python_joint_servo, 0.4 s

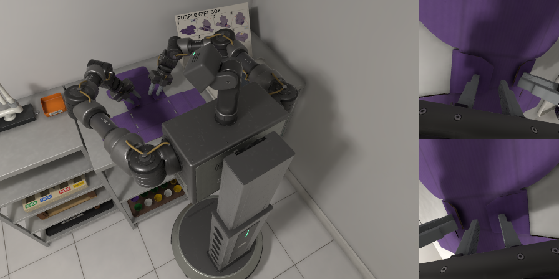R joints 89 8 -108 62 -46 21 -23, 642 5 31, 4 49 -87, -6 -87 -49, 36. L joints 89 18 -105 59 -56 29 -46, 648 107 36, -4 -49 -87, -7 -87 49, 36. Torso joints 720. Base. Camera -370 346 1091, 47 -33 -82, -54 -84 3
right.servo_j([1.558, 0.136, -1.889, 1.085, -0.804, 0.371, -0.403])
right.gripper.move(0.036)
left.servo_j([1.548, 0.307, -1.830, 1.028, -0.975, 0.511, -0.796])
left.gripper.move(0.036)
torso.move(0.720)
base.move(0.000, 0.000, 0.000)

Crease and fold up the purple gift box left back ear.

right.servo_j([1.547, 0.127, -1.894, 1.062, -0.796, 0.380, -0.413])
left.servo_j([1.530, 0.292, -1.839, 0.997, -0.962, 0.517, -0.808])
base.move(0.000, 0.000, 0.001)
